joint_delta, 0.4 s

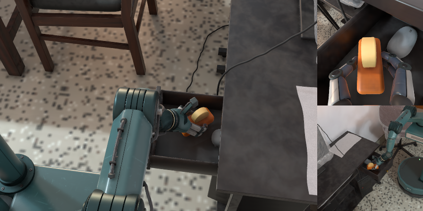R joints -23 -67 86 77 67 -37 68, 311 495 44, 55 46 -70, 64 -77 0, 44, tips 0 -29 122, 10 29 122, -10 28 123. Torso joints 620. Camera 314 -127 1138, -10 51 -85, 99 14 -3

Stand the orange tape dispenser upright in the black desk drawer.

R483521557448486499511485t500530489i500477494m500473492
